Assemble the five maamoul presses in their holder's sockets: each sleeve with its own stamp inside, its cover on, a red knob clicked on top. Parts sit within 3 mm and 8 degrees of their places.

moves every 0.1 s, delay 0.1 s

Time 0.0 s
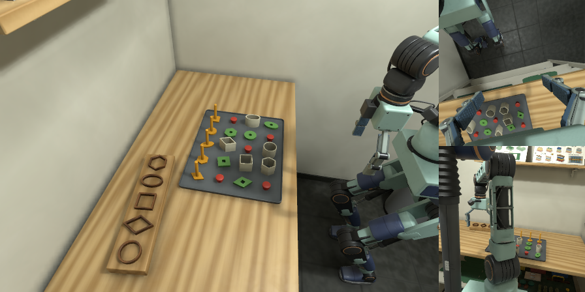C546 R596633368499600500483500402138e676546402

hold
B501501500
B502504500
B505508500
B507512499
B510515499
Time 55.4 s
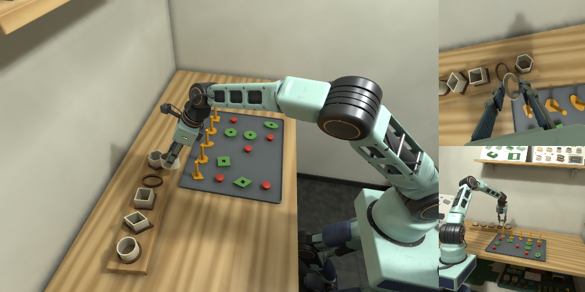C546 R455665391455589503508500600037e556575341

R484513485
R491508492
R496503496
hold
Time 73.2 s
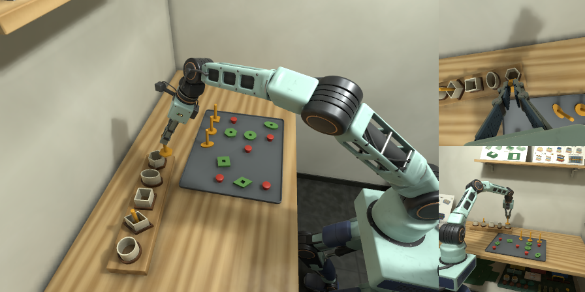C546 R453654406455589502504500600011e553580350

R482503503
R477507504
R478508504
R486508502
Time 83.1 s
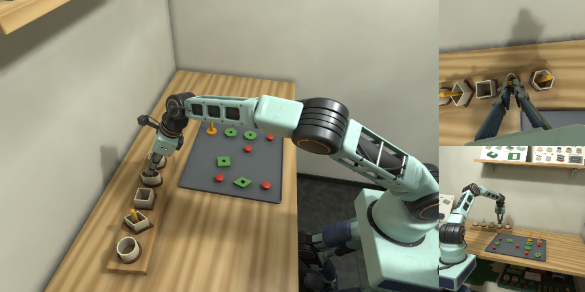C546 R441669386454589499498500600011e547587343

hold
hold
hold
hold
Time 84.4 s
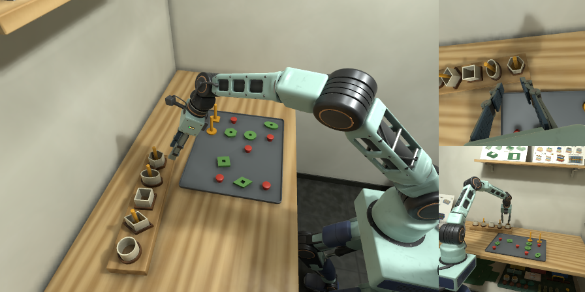C546 R461663404454589499498500600046e556575348

R527499548
R526500549
R525502548
R526502547
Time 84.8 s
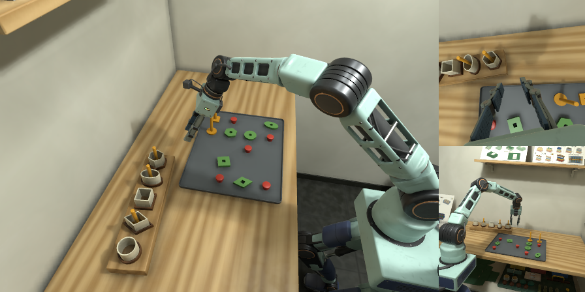C546 R472662425455589499498500600046e559576360

R527503547
R528505546
R528506545
R527507542
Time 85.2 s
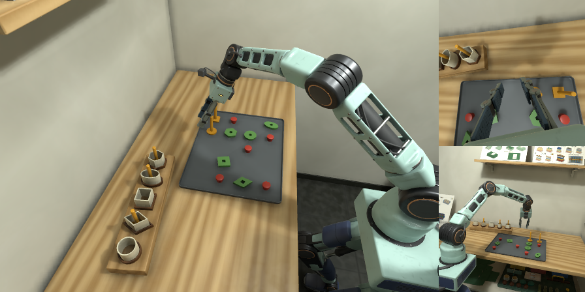C546 R483664446455589499498500600046e561580373

R522507533
R517506524
R510503514
R505501506
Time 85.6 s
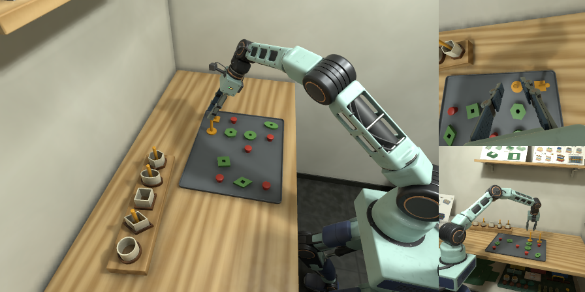C546 R492667459455589499498500600046e563586383

R502501502
hold
hold
hold
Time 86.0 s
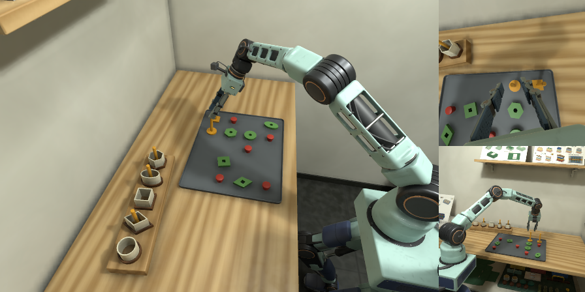C546 R492667460455589499498500600046e564586384

hold
R500509500500500500480
R500518500
R500524500
R500521500
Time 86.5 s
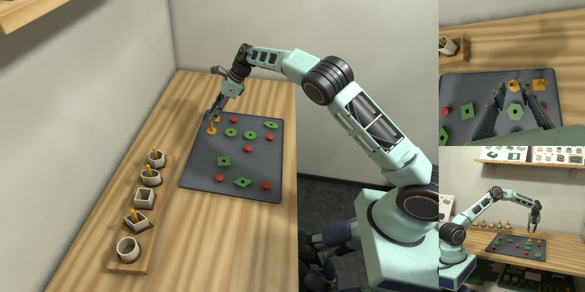C546 R492672460455589499498500600027e563587385

R500515499
R500508500
hold
hold
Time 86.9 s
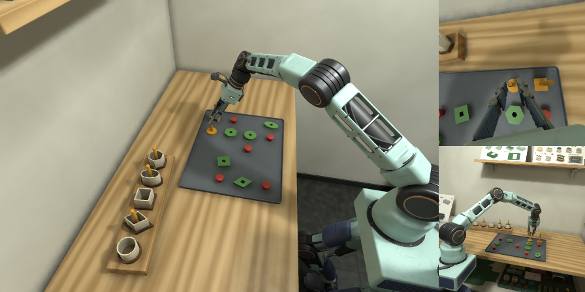C546 R492677460455589499498500600026e562590386

R500500500500500500474
hold
hold
hold
hold
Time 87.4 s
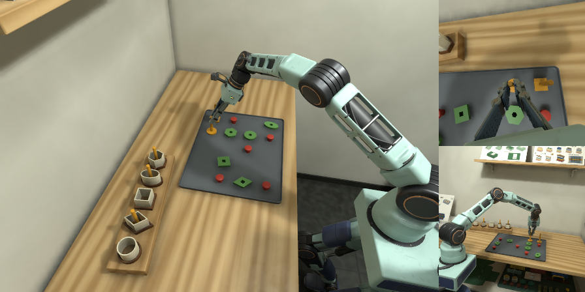C546 R492678460455589499498500600012e562590386

hold
hold
hold
R498494494
R494488485
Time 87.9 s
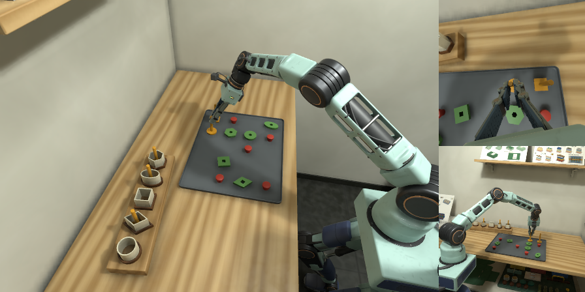C546 R492678460455589499498500600011e562590386

R489483471
R485481461500499499500
R483482454
R482485453500498499500
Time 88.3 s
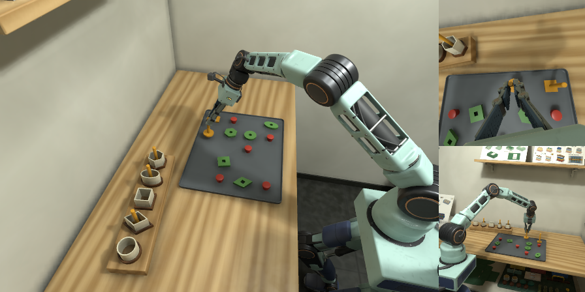C546 R488671449454589499498500600011e562582376

R481487452
R482488452499498500500
R482489452499497500500
R481489451
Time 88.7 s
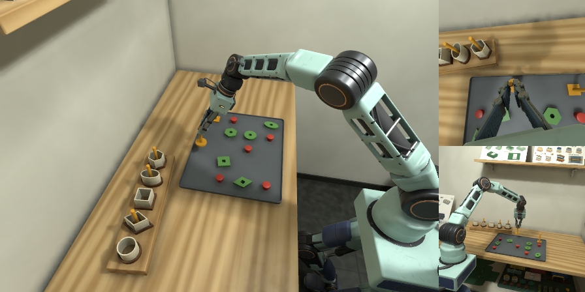C546 R481665428455589499496500600011e562573362

R481490450500497499500
R482491452500497499500
R482490452499497500500
R481490452499497500500
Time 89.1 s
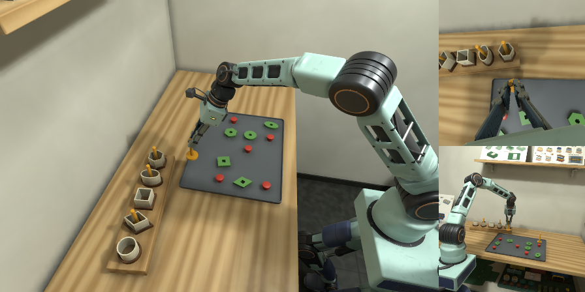C546 R474661406455589497492499600011e564568350

R481489452500497500500
R481491452500497500500
R481490451
R482491452500498500500
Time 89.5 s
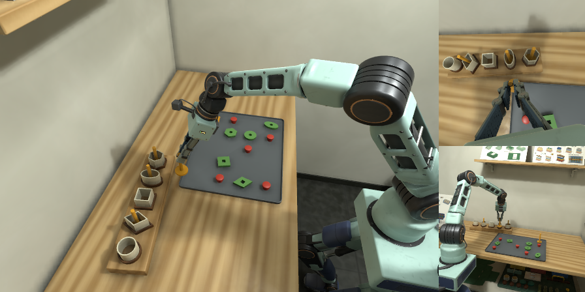C546 R467656385455589495487500599011e565566340

R481491451500497500500
R481492452499497500500
R481494452499497500500
R481496451500497501500
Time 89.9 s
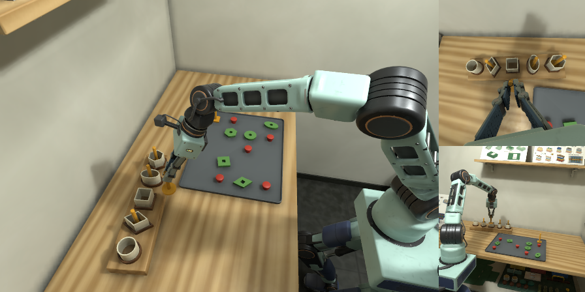C546 R460652363456589493484500599011e566565331

R481497450500498501500
R481498451500498500500
R482502454500498500500
R482504455
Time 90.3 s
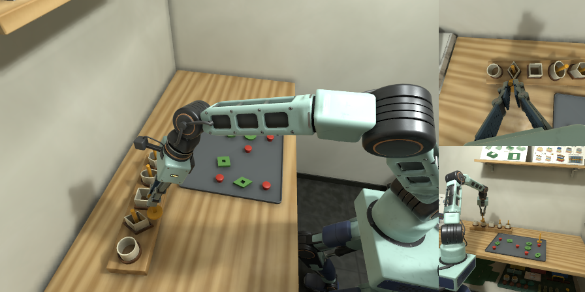C546 R452651342456589492481500598011e565568322

R487505465500499501500
R490504474
R495503486
R497501493499499500500
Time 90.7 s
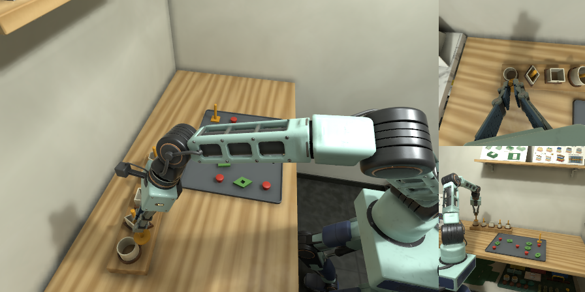C546 R447653325456589491479499598011e562572315

hold
hold
hold
hold
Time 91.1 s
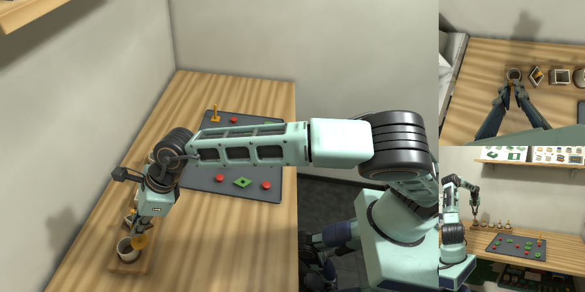C546 R446653324456589490478500598011e562573315

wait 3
R491502500
R482504500
R477507500
R479508500
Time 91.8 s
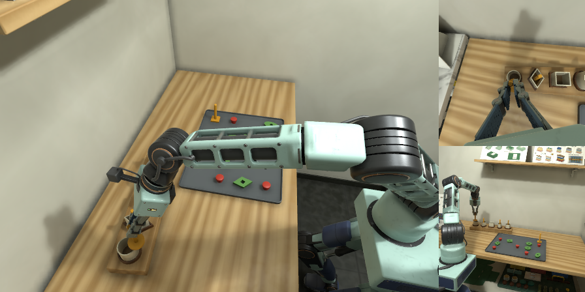C546 R443654324456589490478500598011e558576315

R486508500
R493509500
R498511500
R500515500
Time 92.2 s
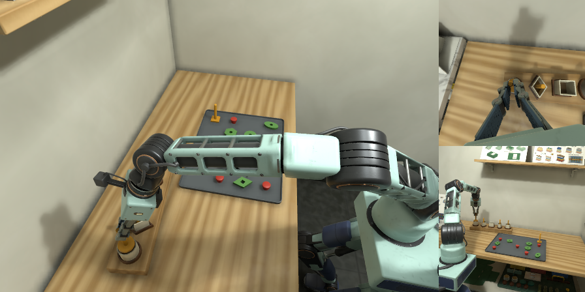C546 R436658323456589490478500598011e553583316

R500519499
R500522500501500500500e497504501
R500519500
R500512500
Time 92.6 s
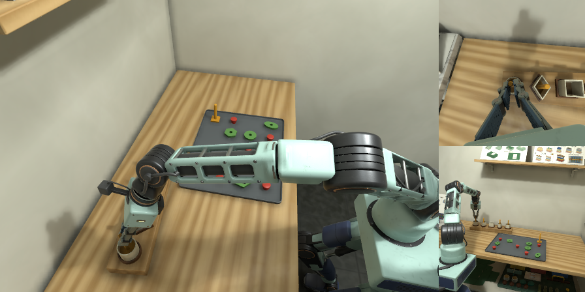C546 R436666323456589490478500598011e552584316

R500508501
R500506501
hold
hold
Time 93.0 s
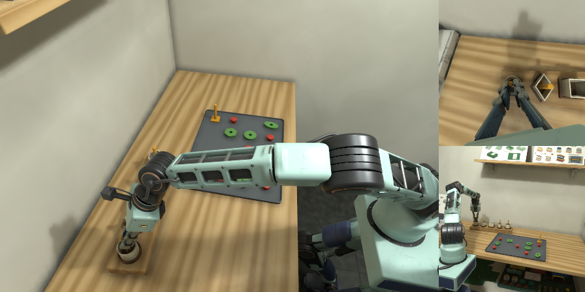C546 R436669323456589490478500598011e551585316

R500503500500501499516
hold
hold
hold
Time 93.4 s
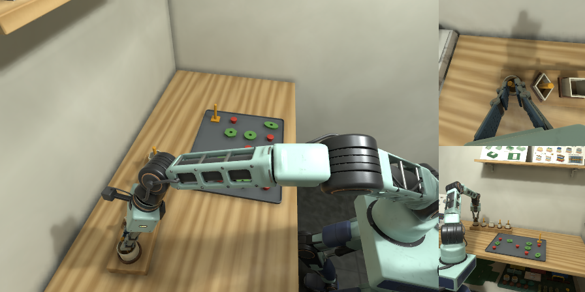C546 R436670323456589490479500598022e551585316

hold
R500500500
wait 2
R508496502
R516491507500500500519
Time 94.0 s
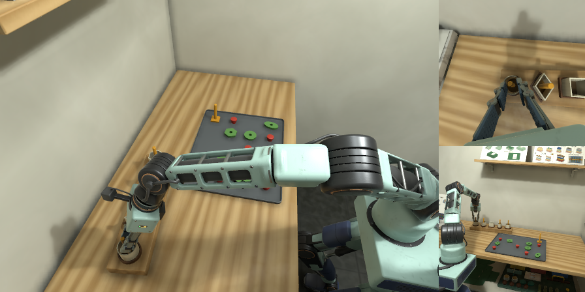C546 R436670323456589491479500598027e551585316

R526486518
R532486529
R532488539500502500500
R527492544500504500500
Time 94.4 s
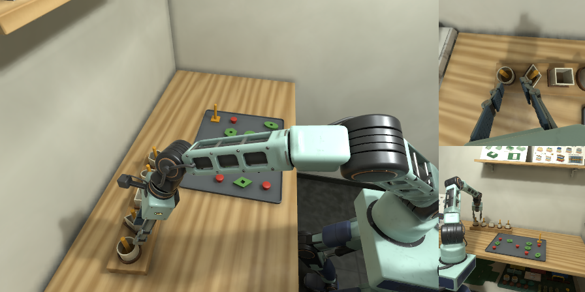C546 R446665331456589491479500598046e558575318

R524496548500504499500
R521497548500504499500
R520498550500505499500
R519499550500505499500
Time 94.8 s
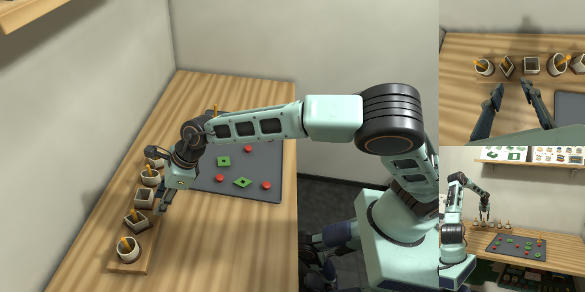C546 R456663352455589493485500599046e563568326

R518500551500505499500
R518500551500505500500
R518500550500505500500
R518500550500506500500
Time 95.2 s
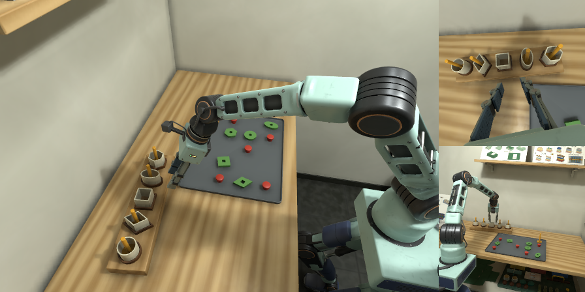C546 R463662374455589496492500600046e564566335

R517500550500506500500
R517500550501505500500
R517499550501505500500
R518500550500506500500
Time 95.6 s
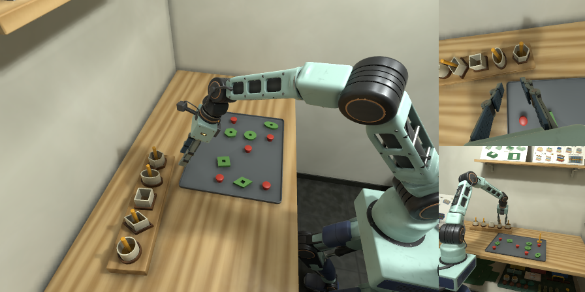C546 R470662396455589500500500600046e564567344

R518500550500506500500
R517499550500506500500
R517499551500506500500
R517500550500506500500
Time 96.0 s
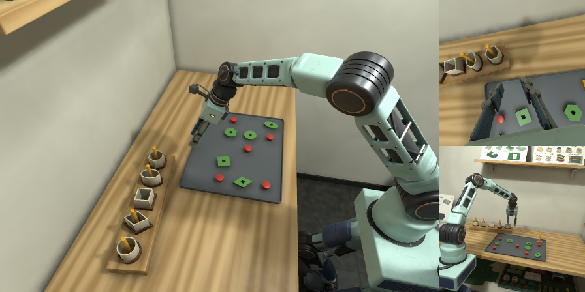C546 R477662419455589504509500600046e563570354

R518500550501505500500
R518500551501505500500
R517501550500505500500
R518501550500505500500
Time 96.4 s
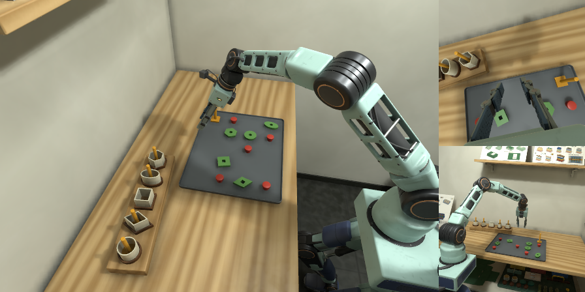C546 R484662441456589508517500599046e561575366

R518502550501505500500
R518503549501505501500
R518506549501504501500
R516507545500503501500
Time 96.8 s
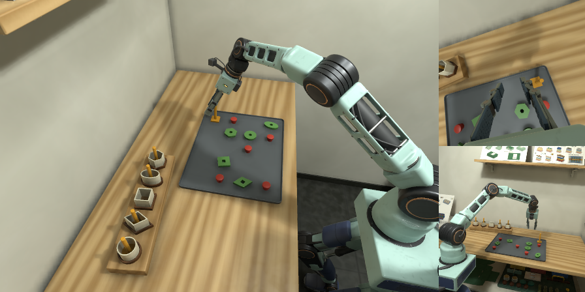C546 R491663463457590511524500597046e562584380

R512507535500503500500
R509507524
R505505512
R503503506501501501500
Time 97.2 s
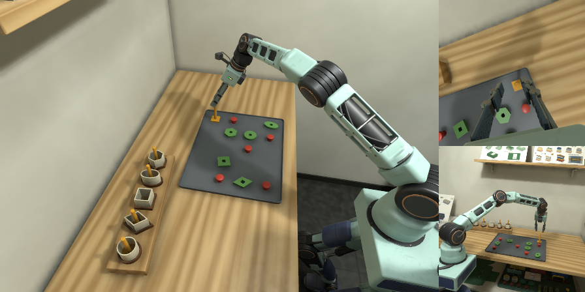C546 R496666479457590512527500596046e564594392

R500501502
R500500501
hold
hold
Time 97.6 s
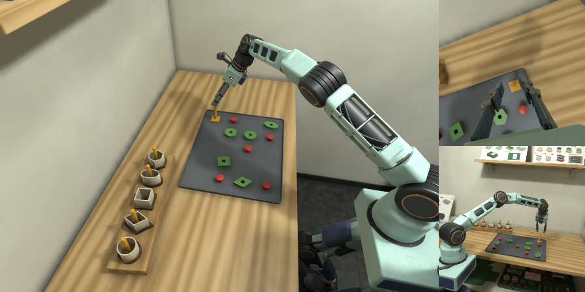C546 R496667481456589513528500596046e564595393

hold
R500509499500500500480
R500518499
R499523500
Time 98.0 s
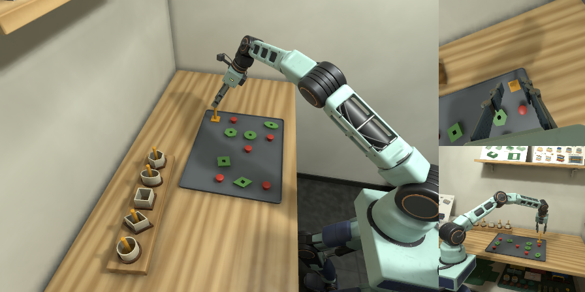C546 R497669481457589513528500596043e564595393

R499522500
R500516500
R500508499
hold
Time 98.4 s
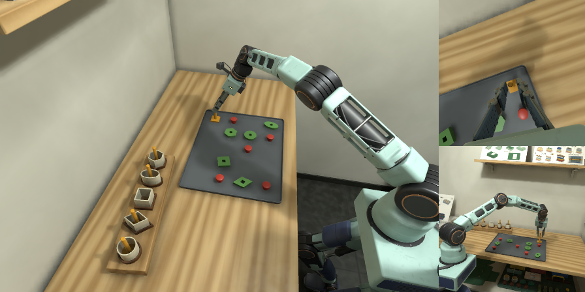C546 R496677481456589513528500596026e563598393

R500500500
hold
R500500500500500499474
R500500500
R500500500500500500500
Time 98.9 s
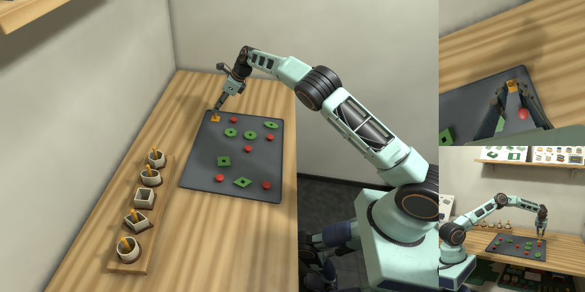C546 R496678480457589513528500596020e563598393

hold
hold
hold
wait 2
R497494493
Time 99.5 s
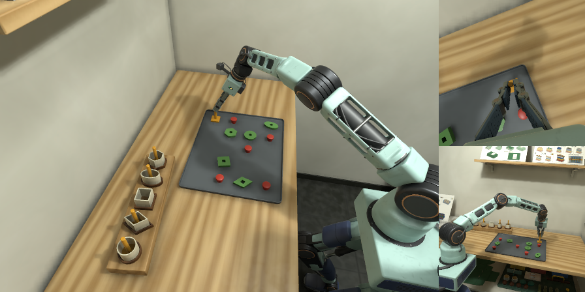C546 R496678480457589513528500596011e563598393

R493488484
R486481471
R482480460
R480481454500499499500e495471465
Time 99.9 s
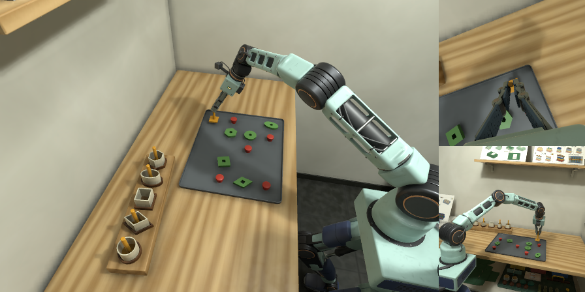C546 R493673474456589513528500596011e561592387

R479482451
R479485452499498499500
R478486451
R478487451499498500500
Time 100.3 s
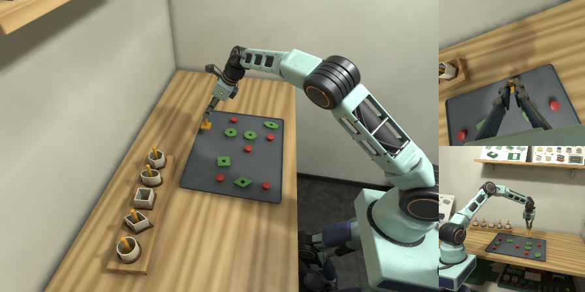C546 R485665453457589513527499596011e560581371

R479488451500498500500
R479489452
R478488452500498499500
R478488451
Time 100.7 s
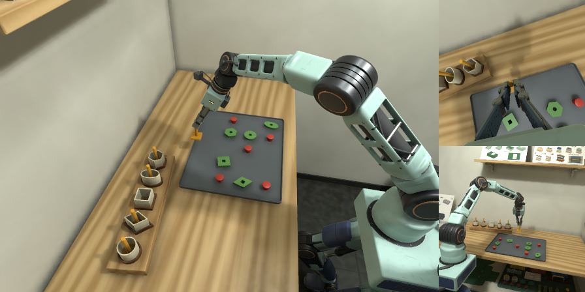C546 R477660431456589512524499597011e560574357

R478488450499498500500
R478489451
R478490452500498500500
R477492451
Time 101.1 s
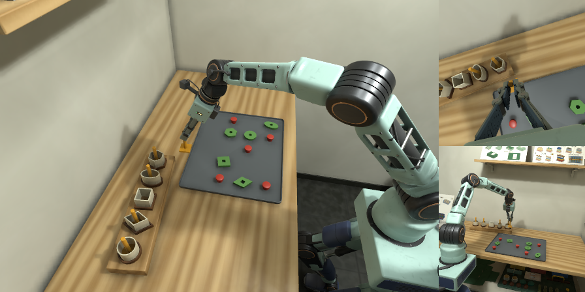C546 R468655409456589510522500598011e561570344

R477493451500498500500
R478495451
R478497451500498500500
R478500452
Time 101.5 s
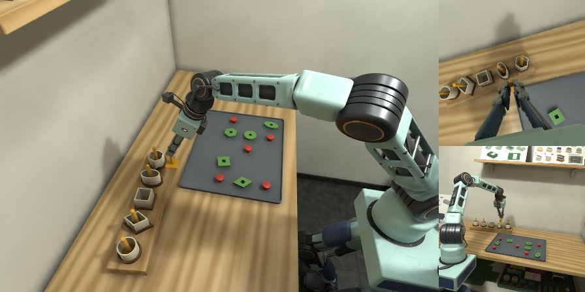C546 R459652387456589509520500598011e561570333

R479503454
R483505464499499500500
R488504474
R493503484
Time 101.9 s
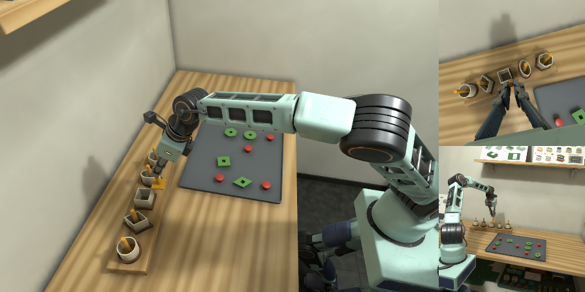C546 R451652368456589509518499598011e559573324

R497502492500499501500
hold
R500500499500500500500
hold
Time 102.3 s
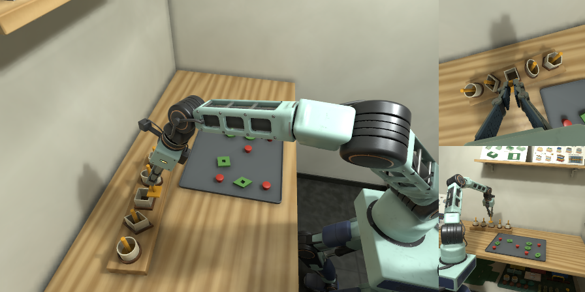C546 R449653363455589508517500599011e559573322

hold
hold
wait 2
R491502502
R482504504
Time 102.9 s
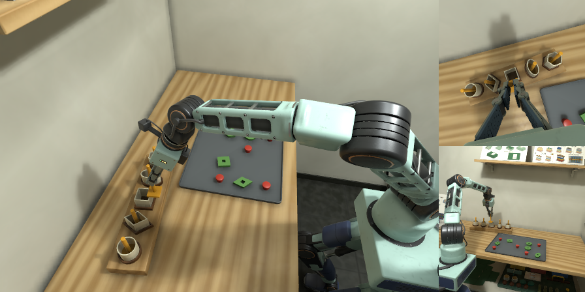C546 R449653363456589508517500598011e559574322

R477507505
R478507505
R485507503
R493509501
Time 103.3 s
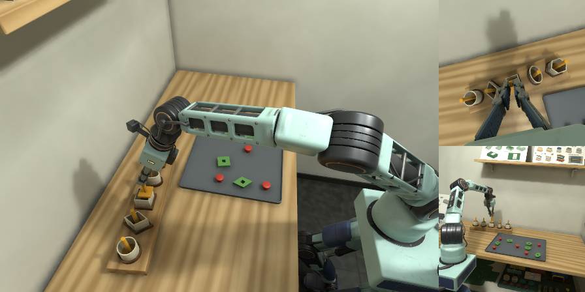C546 R441656364456590508517500598011e552581325

R499511500
R500515500
R500520500
R500522500
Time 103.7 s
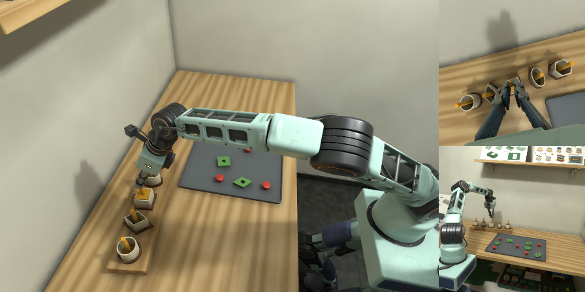C546 R439661364456589508517500599011e550584325

R500518500
R501513500
R501508500
R500505500
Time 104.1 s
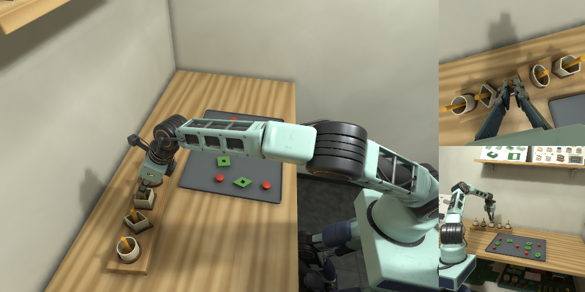C546 R439669364456589508517500598011e548586325

R500503500
hold
hold
R500503500500500500516
hold
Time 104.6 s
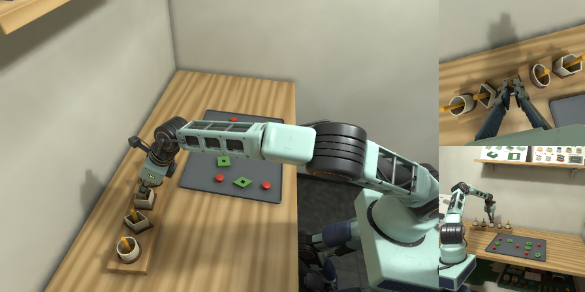C546 R439670364455589508517500598011e548586325

hold
hold
R500499500
hold
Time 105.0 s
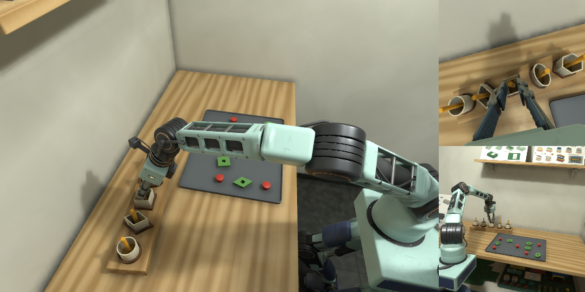C546 R439670364456589508517500598027e548586325

hold
hold
R507496499
R517492499500500500540
R530490504500500500540
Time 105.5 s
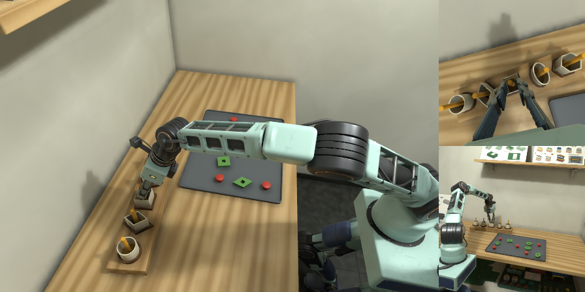C546 R441669364456589508517500598027e549585324

R540491511500499500539
R544496520500498499500e526468512
R543501525500496499500e523473519
R541505529500495499500
